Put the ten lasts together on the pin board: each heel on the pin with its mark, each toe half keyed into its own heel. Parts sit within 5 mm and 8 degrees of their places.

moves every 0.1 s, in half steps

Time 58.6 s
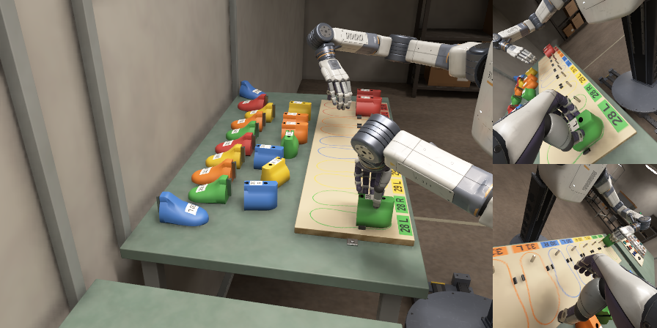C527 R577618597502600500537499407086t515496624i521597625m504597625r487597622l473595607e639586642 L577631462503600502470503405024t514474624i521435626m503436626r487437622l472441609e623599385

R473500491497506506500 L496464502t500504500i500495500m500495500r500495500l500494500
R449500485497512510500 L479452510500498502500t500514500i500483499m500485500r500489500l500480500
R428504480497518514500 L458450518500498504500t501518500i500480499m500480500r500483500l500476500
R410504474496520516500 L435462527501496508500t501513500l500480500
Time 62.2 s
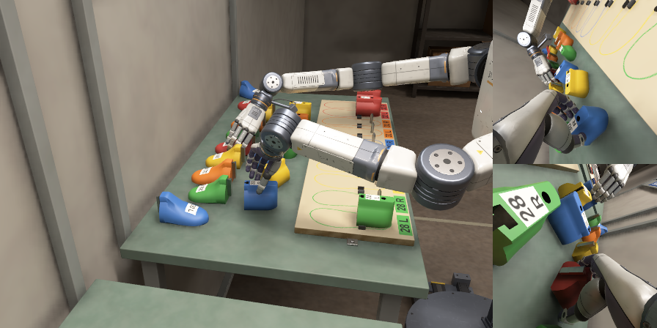C527 R496647571454588511477500403086t515496624i521597625m504597625r487597622l473595607e601600601 L511636488466594502490499401038t515480624i521427625m504427625r487426622l473425609e592599426

Rt500513500i500486500m500488500r500488500l500487502 Lt500487500i500512500m500512500r500512500l500511500
Rt500513500i500486500m500488500r500488500l499488501 Li500511500r500506499l500511500
Rt500501500i500498500m500497500l499495499 Lt501492498i500502499m500500499r500503499l500504500
Rt501518500i500492501m500498500r500498500l499505499 Lt503477491i499508496m500502497
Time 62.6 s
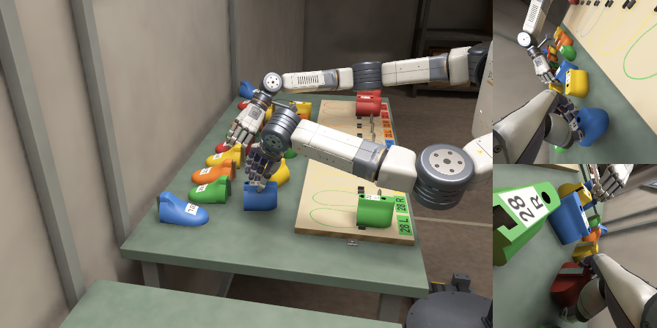C527 R496647571454588511478500403073t515501624i521589625m504589625r487585622l473580609e601600601 L511636488466594502490499401023t515473625i521435626m504435626r487436621l472435610e592599426

Rt502536497i500484500m501494500l500506500 Lt505464483i499516493m501506496
R500498500t503548491i499476498m501489499 L500498500t504465484i499520493m501510496
R502486500498498498500t503545492i499474498 L500486500i499524491m501514495r500502500l500502500
R502470498t503544491i499472497m500486498r500499500l500499500 L500470500498500500500i499525491
